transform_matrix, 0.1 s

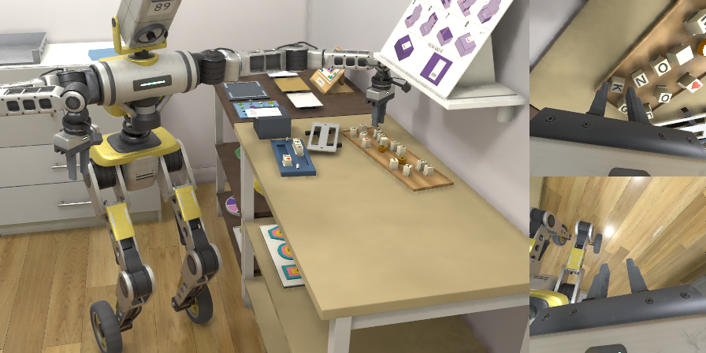R 270 -282 103, -12 -6 -99, 47 -88 0, 30. L 285 730 50, 0 0 -100, 31 -95 0, 30. Base. Camera 1723 -636 792, -76 48 -44, 53 85 1
right matrix: 0.873 0.474 -0.117 0.270 0.470 -0.881 -0.060 -0.282 -0.132 -0.003 -0.991 0.103; gripper: 0.030
left matrix: 0.951 0.309 -0.005 0.285 0.309 -0.951 0.003 0.730 -0.003 -0.004 -1.000 0.050; gripper: 0.030
base: 0.000 0.000 0.000

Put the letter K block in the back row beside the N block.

left matrix: 0.953 0.303 -0.005 0.284 0.303 -0.953 0.003 0.730 -0.004 -0.004 -1.000 0.036
